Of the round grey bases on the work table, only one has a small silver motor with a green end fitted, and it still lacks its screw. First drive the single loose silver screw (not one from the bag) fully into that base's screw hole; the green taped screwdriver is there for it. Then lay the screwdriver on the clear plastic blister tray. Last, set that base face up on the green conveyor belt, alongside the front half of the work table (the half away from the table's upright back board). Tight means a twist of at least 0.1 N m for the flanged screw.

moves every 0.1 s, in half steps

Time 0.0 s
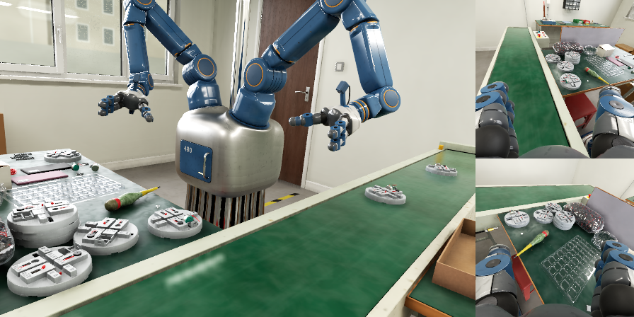C514 R415535509505541409402484487114t500428616i515570617m485570617e402440584 L548528442415532458451487586115t500572616i515429617m485429617e568444495

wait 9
Li500501500m500501500
R499502498504502499500t500505500i500494500m500494500 L494502502499502498500t500495500i500506500m500506500
R501506496507504496500t500511500i500488500m500488500 L486506502498504494500t500488500i500512500m500512500
R502512491510508493500t500511500i500489500m500489500 L474510504497504490500t500488500i500512500m500512500
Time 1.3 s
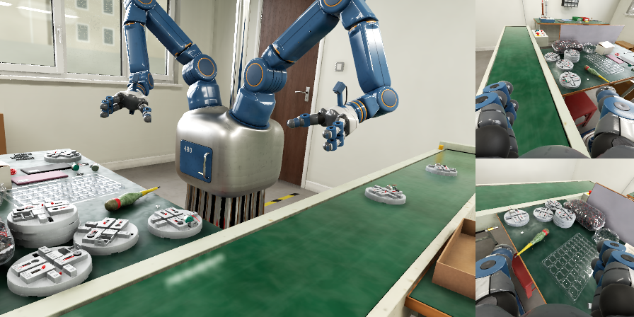C514 R415536508504544410402487489105t500435617i515562618m485562618e402440583 L546529443416534459453489587105t500565617i515438618m485438618e568443495

R501518489514510492500t500510499i500490499m500490499 L462514507497506484500t500489499i500511499m500511499
R500522485520514490500t500510499i500490499m500490499 L450520509496510480500t500490499i500511499m500511499
R499524484523516487500t500511500i500489500m500489500 L442524509495512476500t500489500i500511500m500511500
R499526484525518486500t500511500i500488500m500488500 L440526508494512475500t500488498i500512497m500512497
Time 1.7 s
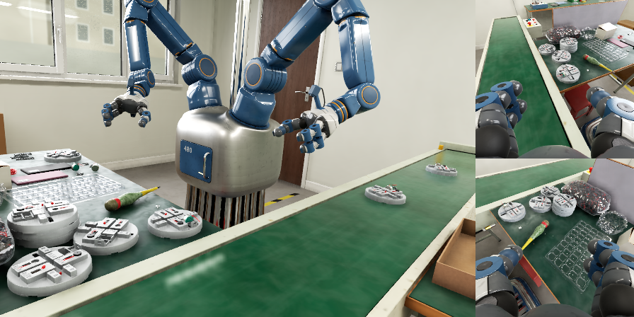C514 R415541505500557418400497498082t500447616i515551617m485551617e405439579 L535534444419546463458499591080t500553616i515450617m485450617e563440495

R499528484527518486500t500512500i500488500m500488500 L436524511494514475500t500488496i500512495m500512495
R499528484527518486500t500511500i500488500m500488500 L435526512494514475500t500488494i500513493m500513493
R499526484525518486500t500511500i500490500m500490500 L436526509494514473500t500487493i500513494m500513494
R501526481525516486500t500506499i500495499m500495499 L436526511496514472500t500488495i500512496m500512496
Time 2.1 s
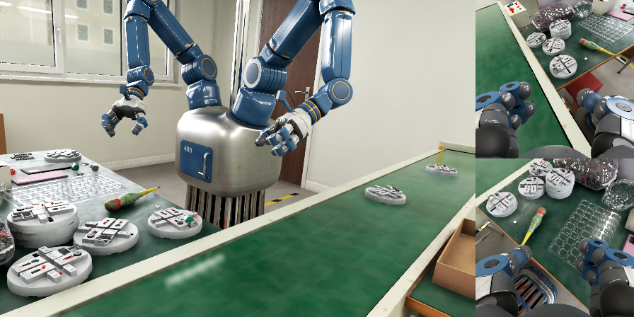C514 R414547501497572431401507512057t500459616i515539618m485539618e409438572 L520540447426560469469511595051t500538610i515465611m485465611e558437495

R501528481525516486500t500502500i500498500m500498500 L435526512494512475500t500489497i500512498m500512498
R499528484525518486500t500502500i500498500m500498500 L434526510494512475500t500490499i500510499m500510499
R501526483525518486500t500510498i500492499m500492499 L436526509494512475500t500488500i500513500m500513500
R501526481525516486500t500502500i500498500m500498500 L436526511494512473500t500489500i500509500m500509500
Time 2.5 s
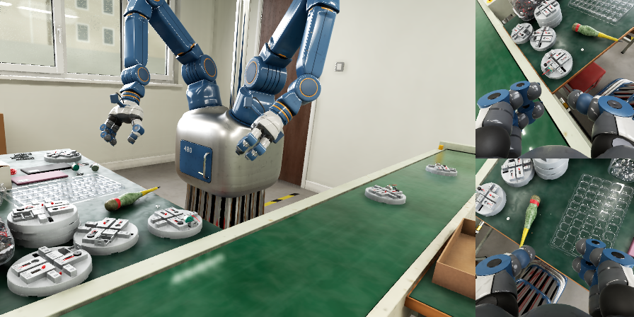C514 R415554497498584446405514527048t500464615i515535617m485535617e413439563 L506546449436572473481520596027t500526609i515476610m485476610e553436493

R499526484525516486500t500505499i500496499m500496499 L435526512494514473500t500495497i500504498m500504498
R500522485522516489500t500497500i500502500m500502500 L434526510494514475500t500498499i500502499m500502499
R500518487518512490500t500498500 L436526511494512475500t500498499i500502499m500502499
R502512491513508494500 L441526512497512476500t500492496i500506497m500506497
